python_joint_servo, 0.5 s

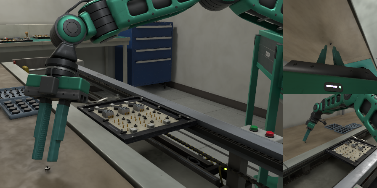R joints 77 62 15 52 -23 53 -48, 675 -814 39, 46 -3 -89, 6 100 0, 24. Camera 1158 -516 322, -94 -19 -27, -20 98 1
arm.servo_j([1.348, 1.085, 0.259, 0.909, -0.393, 0.933, -0.846])
arm.gripper.move(0.024)

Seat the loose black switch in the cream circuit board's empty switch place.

arm.servo_j([1.348, 1.122, 0.260, 0.882, -0.416, 0.940, -0.877])
